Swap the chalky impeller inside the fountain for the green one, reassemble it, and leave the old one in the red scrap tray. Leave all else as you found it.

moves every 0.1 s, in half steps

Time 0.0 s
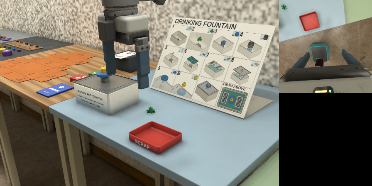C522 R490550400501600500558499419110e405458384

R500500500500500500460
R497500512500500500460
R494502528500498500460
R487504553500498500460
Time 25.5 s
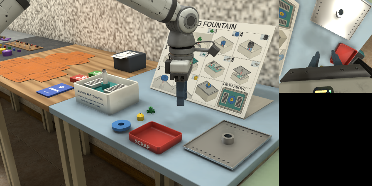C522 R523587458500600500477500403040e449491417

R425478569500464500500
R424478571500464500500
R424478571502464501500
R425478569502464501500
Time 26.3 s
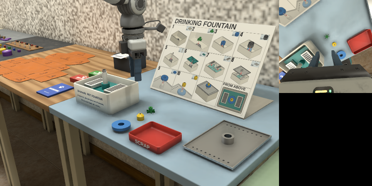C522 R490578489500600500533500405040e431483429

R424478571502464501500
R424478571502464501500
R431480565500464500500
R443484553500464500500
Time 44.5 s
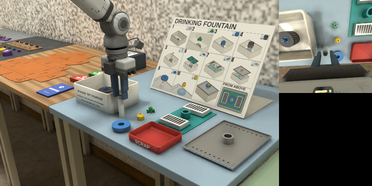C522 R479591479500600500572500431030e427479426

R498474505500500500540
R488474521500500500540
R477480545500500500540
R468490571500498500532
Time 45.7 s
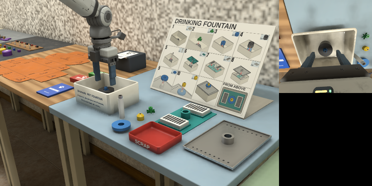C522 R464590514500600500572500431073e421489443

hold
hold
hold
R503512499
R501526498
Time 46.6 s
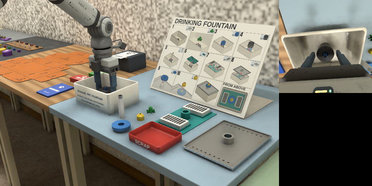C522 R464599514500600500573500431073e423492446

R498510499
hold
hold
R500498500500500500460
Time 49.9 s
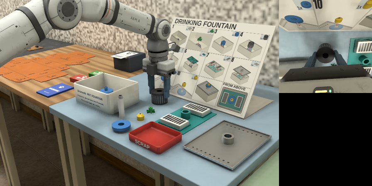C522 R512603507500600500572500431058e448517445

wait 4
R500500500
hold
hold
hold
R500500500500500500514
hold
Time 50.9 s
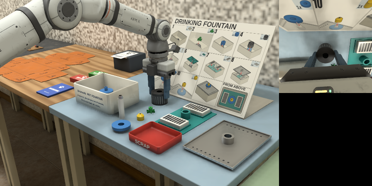C522 R512603507500600500572500431058e448518445

hold
hold
hold
hold
R500494500
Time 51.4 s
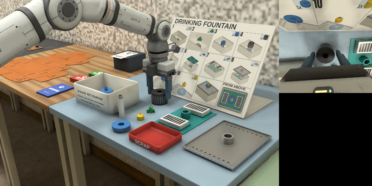C522 R512603507500600500572500431072e448518445

R498480499
R496462500
R488444501
R474434504500500500460
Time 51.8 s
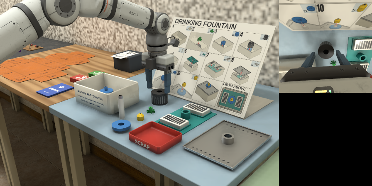C522 R511595507500600500572500431072e447514444

R451438506500500500460
R428448509500500500460
R411466512500500500466
R406478512
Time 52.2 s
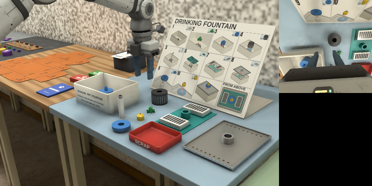C522 R496584509500600500572500431044e437500442

R404488513
R402496512
R402504512
R411512512
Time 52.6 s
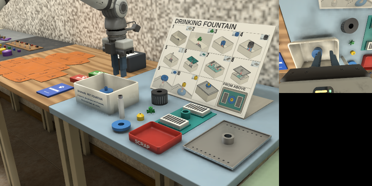C522 R478583512501600500572500431028e426490442

R430522510
R451528506
R477528503499500502500
R493520501
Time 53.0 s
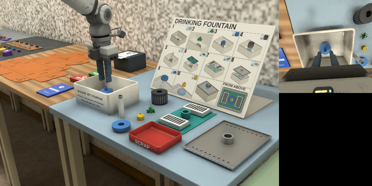C522 R464588514500600500572500431028e421488443

hold
hold
hold
R500500500
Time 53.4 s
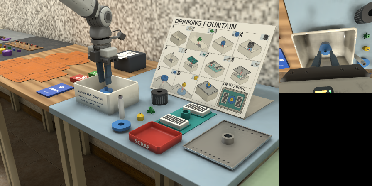C522 R464590514500600500572500431028e421489443

R500506500
R498520499
R500532500
R500530500
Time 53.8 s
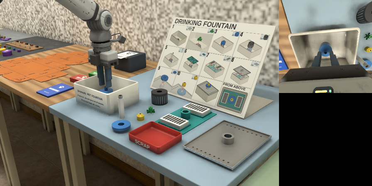C522 R464594514500600500572500431028e422490445

R501522498
hold
R500502500
R500500500500500500472
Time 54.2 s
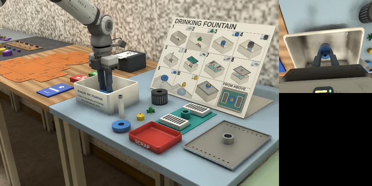C522 R464597514500600500572500431028e422492445

hold
hold
hold
hold
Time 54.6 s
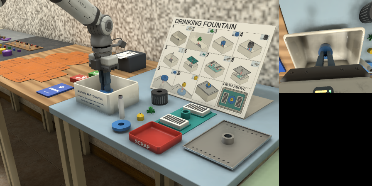C522 R464597514500600500572500431011e422492446

hold
R500498500
R500490500
R500480500
R500458500
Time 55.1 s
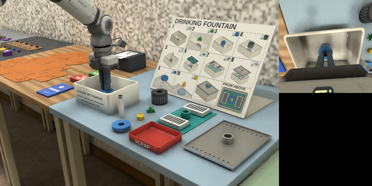C522 R464596514500600500572500431011e422491445

R499446497
R500446500
R500448500
R500458500
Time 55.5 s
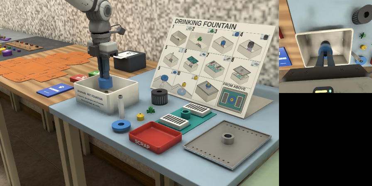C522 R464584514500600500572500431011e420487442

R500470500
R500486500
hold
hold
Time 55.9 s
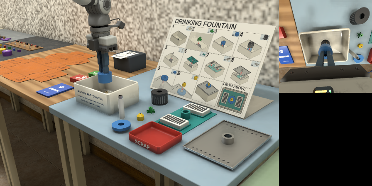C522 R464580514500600500572500431011e420485441

R509490509
R521482521
R544486542
R564494558
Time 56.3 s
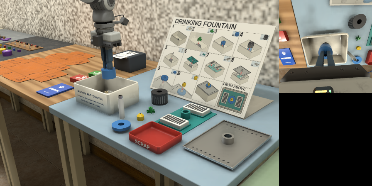C522 R469577518500600500572500431011e422490444

R579502563
R584504556
R575502532
R563504507
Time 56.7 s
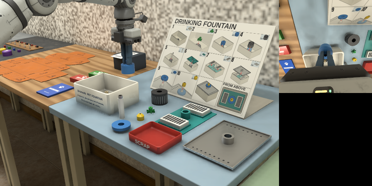C522 R484578529499600499572500431011e433511454

R554518483
R546540472
R531568475
R518582484
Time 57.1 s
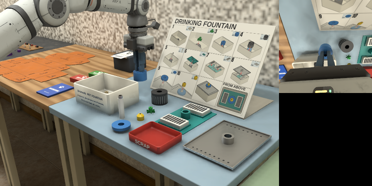C522 R495584525500600500572500431011e439517453

R508574493
R503554497
R501534498
R500524500
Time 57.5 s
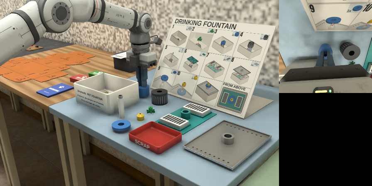C522 R497599524500600500572500431011e441521453

hold
R498504499
hold
hold
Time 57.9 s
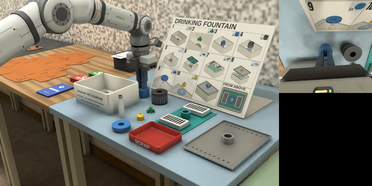C522 R497601524500600500572500431011e441521453

hold
R500500500
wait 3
R500500500500500500518
hold
hold
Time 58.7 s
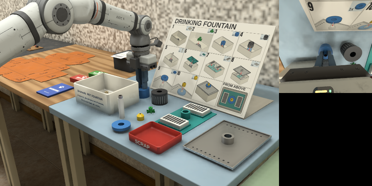C522 R497601524500600500572500431019e441521453

hold
hold
hold
R500494500
R500482500
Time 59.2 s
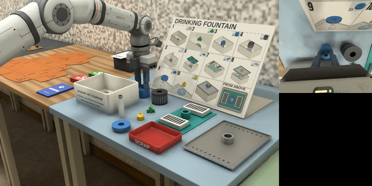C522 R497600524500600500572500431029e441521453

R496464500
R486448496
R473442492
R448448483
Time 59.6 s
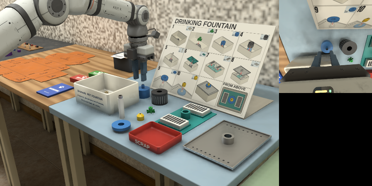C522 R494591523500600500572500431029e438514452

R428464476
R414478472
R410494472
R412508471
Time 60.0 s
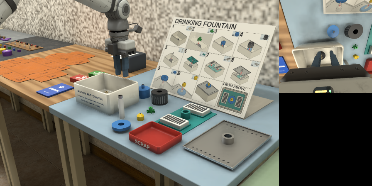C522 R479585518500600500572500431029e427495446

R424522474
R448534483
R471540491
R486534496
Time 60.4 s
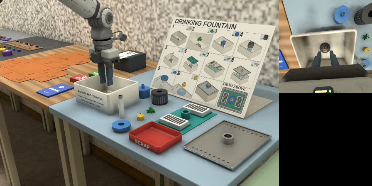C522 R464592514500600500572500431029e422490444

R496520498
R500508500
R500502500
hold
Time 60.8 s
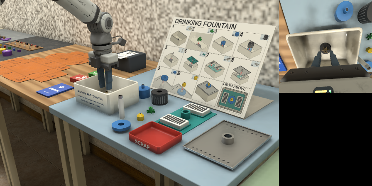C522 R464595514500600500572500431029e422491445

hold
hold
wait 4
R500512500
R500526500
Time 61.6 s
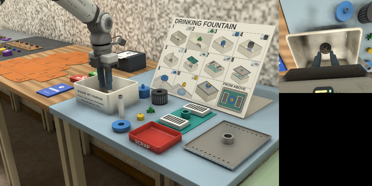C522 R464596514500600500572500431029e422491445

R500528500
R500520500
R500510500
hold
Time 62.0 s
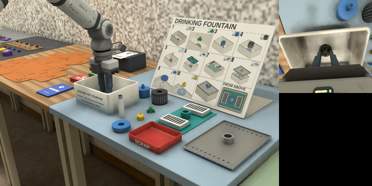C522 R464601514500600500572500431029e423493447

hold
R500498500500500500472
hold
hold
hold
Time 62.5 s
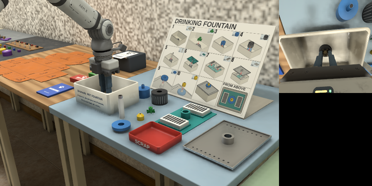C522 R464601514500600500572500431014e423493447

hold
hold
R498490499
R498474499
